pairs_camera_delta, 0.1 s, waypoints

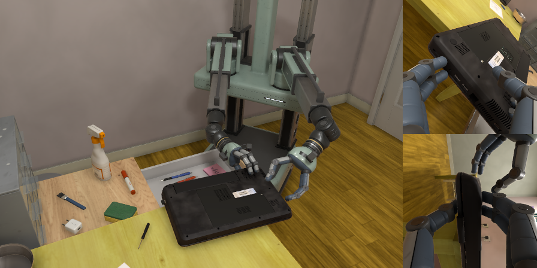R 165 134 1161, 48 56 -67, 6 -79 -61, 24, tips 0 -20 145, 12 22 146, -12 21 145. L 237 160 1064, -68 70 -23, -74 -67 13, 67, tips 0 42 145, 12 -41 146, -12 -42 147. Camera 1000, 1 -84 -55

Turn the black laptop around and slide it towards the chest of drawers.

R: position x=+6 y=+1 z=-2 rotation rx=+0.3 ry=-0.4 rz=+0.1 grip=-15 thumb thumb_x=+0 thumb_y=+36 thumb_z=-22 index index_x=+0 index_y=-32 index_z=-16 middle middle_x=+0 middle_y=-28 middle_z=-10 | L: position x=-6 y=+2 z=-3 thumb thumb_x=+0 thumb_y=+0 thumb_z=+0 index index_x=+0 index_y=+0 index_z=+0 middle middle_x=+0 middle_y=+0 middle_z=+0
